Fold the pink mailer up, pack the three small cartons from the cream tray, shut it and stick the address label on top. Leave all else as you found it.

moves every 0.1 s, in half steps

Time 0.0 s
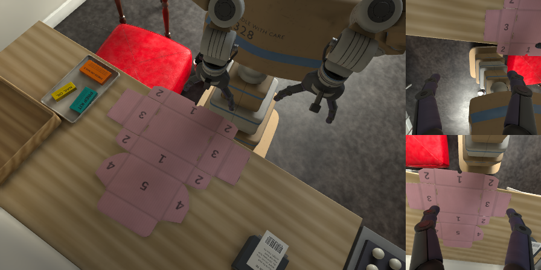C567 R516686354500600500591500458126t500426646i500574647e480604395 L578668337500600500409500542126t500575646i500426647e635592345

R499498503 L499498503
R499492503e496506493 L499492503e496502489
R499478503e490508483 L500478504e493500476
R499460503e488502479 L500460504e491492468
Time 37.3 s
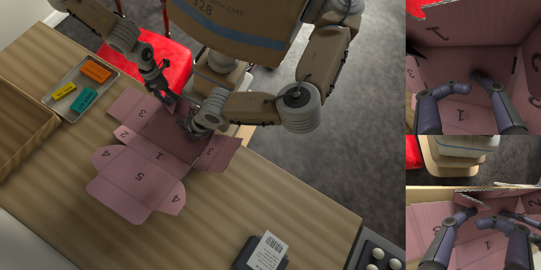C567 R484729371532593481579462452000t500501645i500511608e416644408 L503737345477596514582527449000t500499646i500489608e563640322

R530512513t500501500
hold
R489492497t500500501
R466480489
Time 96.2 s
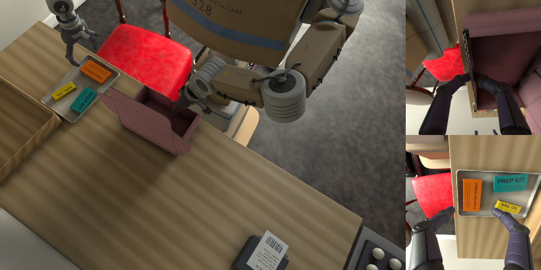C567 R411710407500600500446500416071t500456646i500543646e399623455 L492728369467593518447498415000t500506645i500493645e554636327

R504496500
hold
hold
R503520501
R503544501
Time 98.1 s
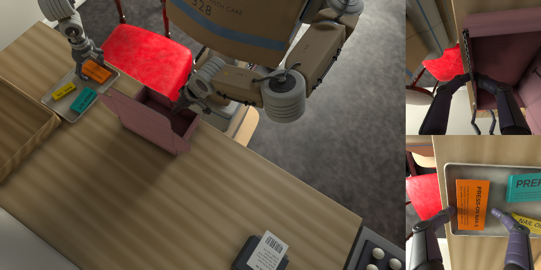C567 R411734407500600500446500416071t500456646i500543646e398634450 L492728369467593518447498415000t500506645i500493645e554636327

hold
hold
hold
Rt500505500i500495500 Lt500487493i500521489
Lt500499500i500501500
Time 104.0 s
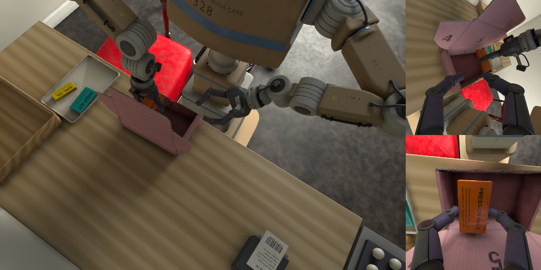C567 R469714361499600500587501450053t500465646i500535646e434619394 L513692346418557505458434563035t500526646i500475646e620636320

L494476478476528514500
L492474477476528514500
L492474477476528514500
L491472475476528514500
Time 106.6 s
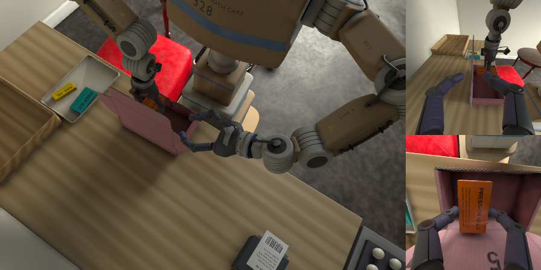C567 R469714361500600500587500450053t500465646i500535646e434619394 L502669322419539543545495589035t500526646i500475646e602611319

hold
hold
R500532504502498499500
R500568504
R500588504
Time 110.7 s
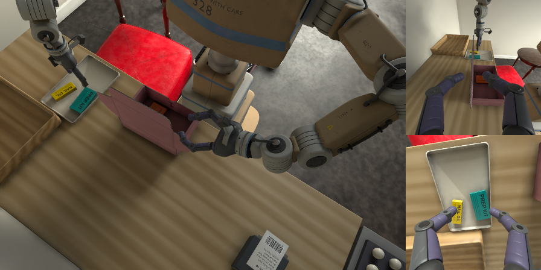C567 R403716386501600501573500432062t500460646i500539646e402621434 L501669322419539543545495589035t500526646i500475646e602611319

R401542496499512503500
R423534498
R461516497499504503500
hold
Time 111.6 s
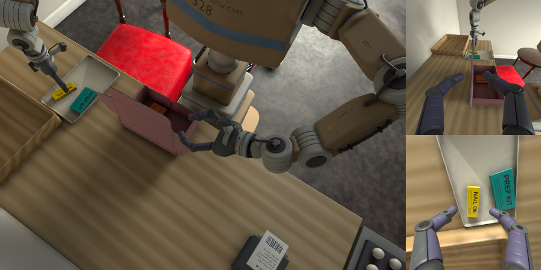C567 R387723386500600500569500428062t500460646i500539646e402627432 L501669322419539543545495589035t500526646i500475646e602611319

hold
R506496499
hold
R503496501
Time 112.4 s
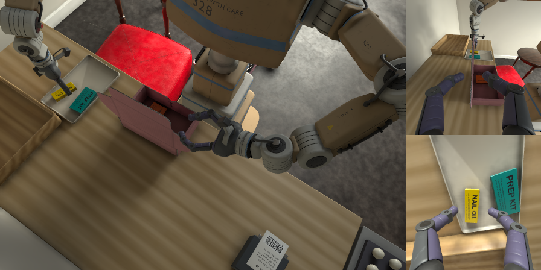C567 R388730386500600501569500427055t500463646i500535646e403631430 L501670322419539543545495589035t500526646i500475646e602611319

R505550504i500495500
R501526502t500505500i500495500
Rt500501500i500499500
Rt500505499i500493499
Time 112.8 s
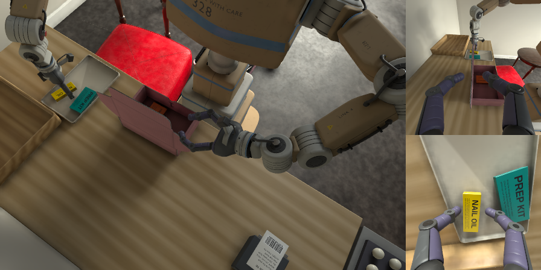C567 R388736386500600501568500427046t500468646i500531646e403637430 L501669322419539543545495589035t500526646i500475646e603611319

Rt500501500i500499500
Rt500505499i500494499
Rt500501500i500499500
Ri500501500
R502496503i500502501
hold
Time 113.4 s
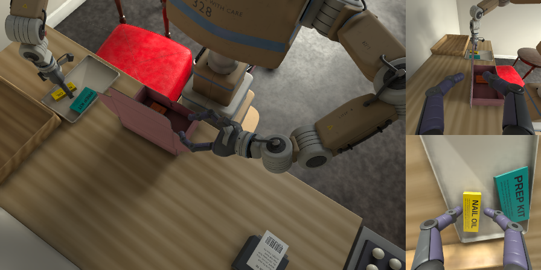C567 R388736386500600501568500427041t500471646i500528646e403637430 L501669322419539543545495589035t500526646i500475646e603612319

hold
hold
Rt500504501i500495500 L503496501514494492500e507516496
L503496501532484484500e517528493
Rt500504500i500495500 L503498501551474473500e526540492
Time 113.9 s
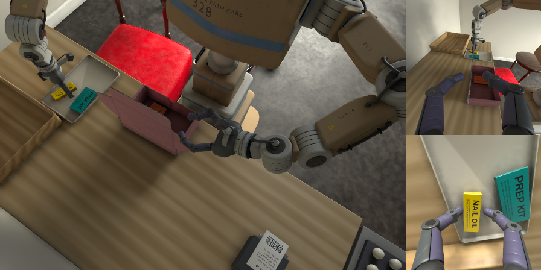C567 R388736386500600501568500427038t500473646i500527647e403637430 L501669322419539543542487590035t500526646i500475646e605614319

Rt500506500i500495500 L504498502565468465500
Rt500506500i500495500 L504496502572466461500e515536494
Ri500495500 L501496502577464461500
Rt500502499i500495498 L502496499574464460500
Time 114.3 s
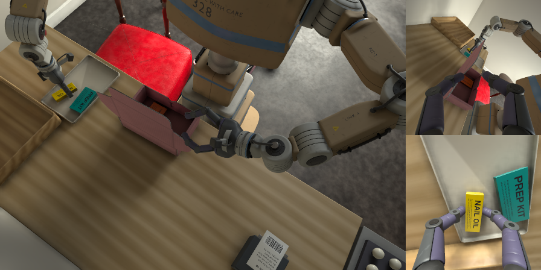C567 R388735386500600500568500427029t500478647i500523647e403637430 L501669322419539543508434575035t500526646i500475646e609621318

R501494502t500505497i500490496 L503496501574466460500
R501474502t500508496i500485494 L501496502574464460500
R504450502t500509497i500487496 L501498502574464460500
R513426502 L503498501576464459500
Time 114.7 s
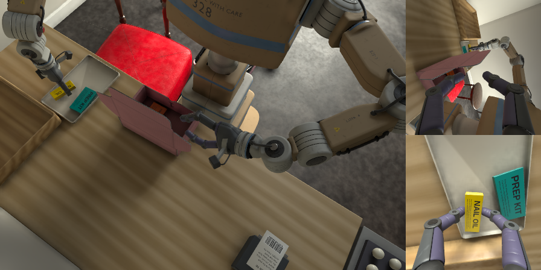C567 R388731386500600500569500427027t500478646i500521646e402634431 L501669322419539543472409530035t500526646i500475646e610624318

R523414503500498500500 L503498501576464459500
R550424504500496500500 L503496501576464459500
R575444503500494500500 L503496501574464460500
R594456504502492499500e503472501 L503498501574464460500
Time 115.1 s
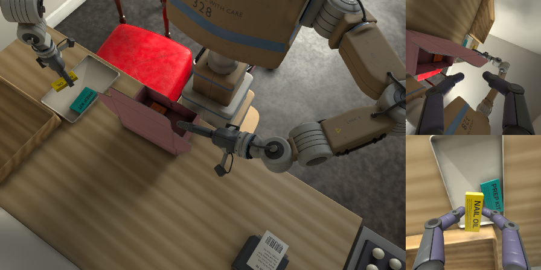C567 R395718386500600500570500428027t500478646i500521646e401627436 L501669322419539544448417479035t500526646i500475646e611628317

R599462501502492499500e510462485 L501498502576464459500
R601470495502492499500e514466471 L501498502574464460500
R601474488502490499500e517478461 L501496502576464459500
R599482480501490497500e525476447 L503496501574466460500
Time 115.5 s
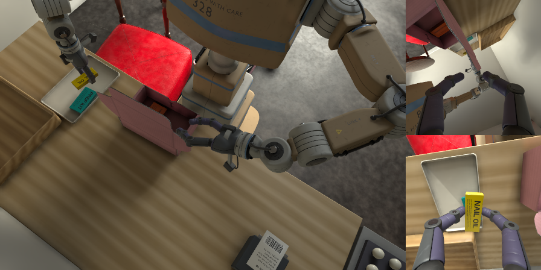C567 R417711385499600500575501433027t500478646i500522646e403621432 L501669322419539544443465426035t500526646i500475646e611630317

R601488472501492497500e532474436 L503498501576464459500
R600492466499492498500e539480427 L501496502576464459500
R600496461499492498500 L501498502576464459500
R598500458499492498500 L501496502576464459500
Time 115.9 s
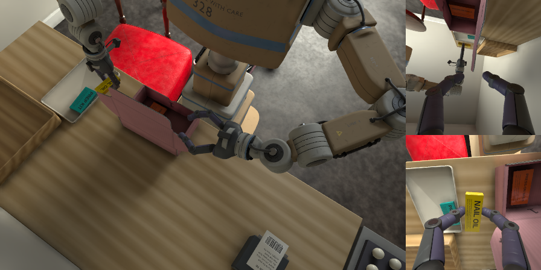C567 R437709378500600500578500438027t500478646i500522646e411617419 L501669322419539544463524411035t500526646i500475646e611633317

R597502456502492499500 L501498502576464459500
R597504456502490499500 L501496502575464457500
R597506456499490498500 L501496502573466458500e492506498
R594508455497492499500e571508434 L499496503574466460500
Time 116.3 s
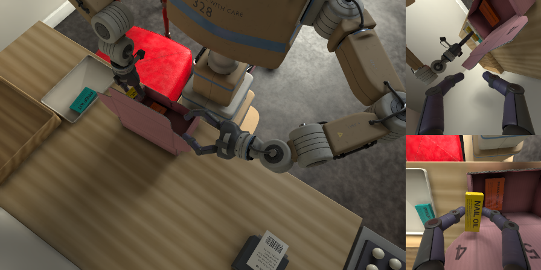C567 R457711368500600501582501443027t500478646i500522646e423618403 L501669321419539545498574432035t500526646i500475646e611636317

R592508455497492499500e576508439 L499498503574464460500
R591508453499492498500e580512443 L499498503575464457500
R591510453499492498500e588516448 L499498503575464457500
R589510454500492500500e593514454 L499496503574466460500
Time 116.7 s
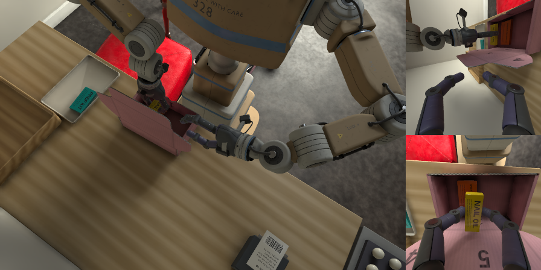C567 R476713358500600501585500448027t500478646i500522646e440620391 L501669321420539545535592482035t500526646i500475646e611638317

R585508456497492499500 L499496503574466460500
R556504473497494499500 L499496503575464457500
R519500494 L498496504573464458500
L496496505573464458500
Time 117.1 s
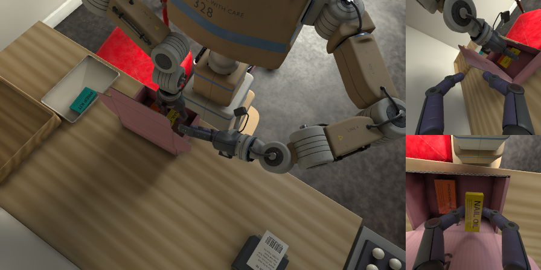C567 R488714352500600501587501451027t500478646i500522646e452622386 L502669321419539545557572539035t500526646i500475646e610641317

L498498504573466458500
L499498503574466460500
L501498502572466461500e493510499
L501496502561470465500
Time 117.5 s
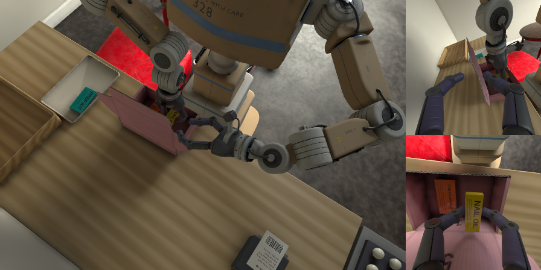C567 R488714352500600500587500451027t500478646i500522646e452622386 L501669321420538545556523580035t500526646i500475646e608645317

L499496503543480475500
L499498505523490487500
L500496504509496495500
L500496504
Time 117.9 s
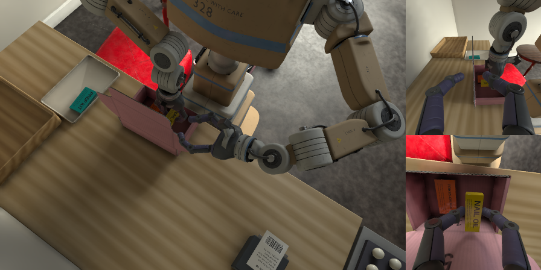C567 R488714352500600500587500451027t500478646i500522646e452622386 L501669321420538546549500587035t500526646i500475646e608645317

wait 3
R498498504
hold
R498498504
R498498504
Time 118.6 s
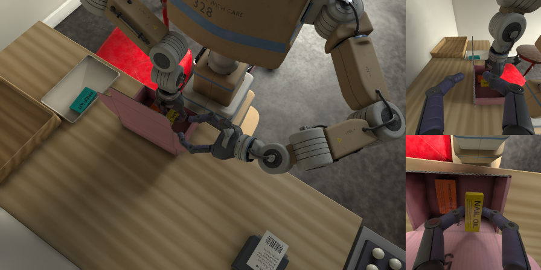C567 R487715352500600500587500451027t500478646i500522646e452622386 L501669321420538546549500587035t500526646i500475646e608645317

hold
hold
R499532503
R499568503 L499498503
R500586504
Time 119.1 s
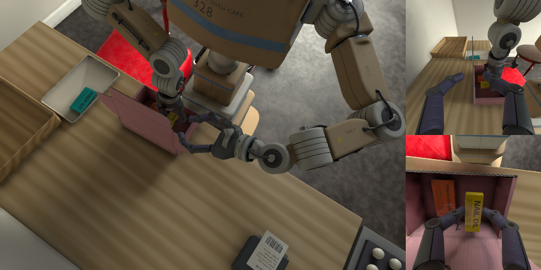C567 R487722352500600501587500451027t500478646i500522646e452627385 L501669321420538546549500587035t500526646i500475646e608645317

R499578503
R499558503
R500536504
R500516504
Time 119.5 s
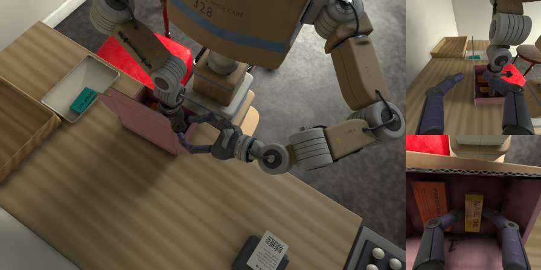C567 R487735352500600501587500451027t500478646i500522646e454636384 L501669321420538546549500587035t500526646i500475646e608645317

R499504503
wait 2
Rt500507498i500490497
Rt500502499i500497499
Rt500499500i500501500
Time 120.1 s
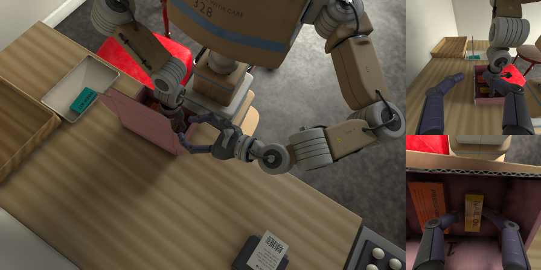C567 R487735352500600500587500451027t500478646i500522646e454637384 L501669321420538546549500587035t500526646i500475646e608645317

Rt500497500i500503500
Rt500496500i500504500
hold
hold
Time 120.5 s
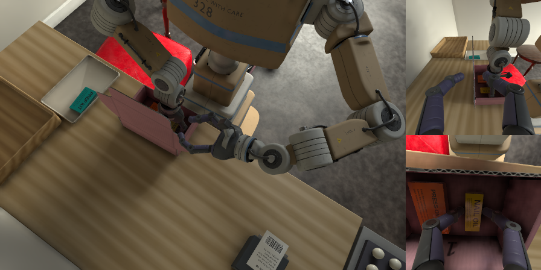C567 R487735352500600500587500451036t500473646i500526646e454637384 L501669321420538546549500587035t500526646i500475646e608645317

Rt500499500
Rt500499500i500501500
R499490503
R499476503
R499442503
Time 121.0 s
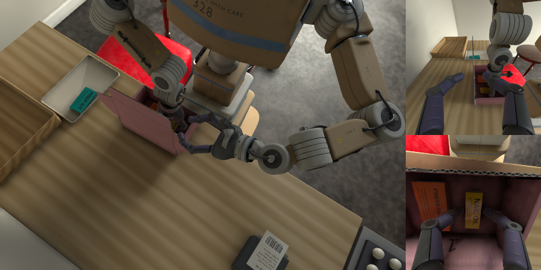C567 R487732352500600500587500451038t500472646i500527646e454635384 L501669321420538546549500587035t500526646i500475646e608645317

R498412504e490440506
R494400506500502500500e487432510
R487408510502508499500e485438513
R466436522502518499500
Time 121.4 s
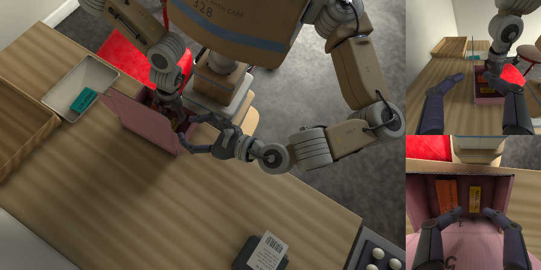C567 R486714353500600500585500448038t500472646i500527646e450623386 L501669321420538546549500587035t500526646i500475646e608645317

R441468534500530500500
R427488542500536500500
R422492545502538499500e431490537
R426494544503538501500e441480538
